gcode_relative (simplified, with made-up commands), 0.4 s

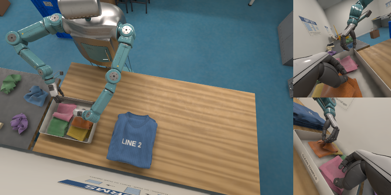R 507 -191 891, 11 15 -98, 93 33 15, 29, tips 15 25 124, 21 69 125, 4 69 125. L 575 -19 881, -30 -27 -91, -20 96 -22, 2, tips 15 -42 122, 20 -58 125, 4 -61 125. Base. Camera 803 521 1982, -36 -8 -93, -20 98 -1

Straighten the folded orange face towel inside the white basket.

T2 G91 G1 X2.9 Y-10.5 Z-8.6 A-2.6 B-2.1 C2.6 S0.0
T2 M100 (index) -0.1 1.2 -0.5
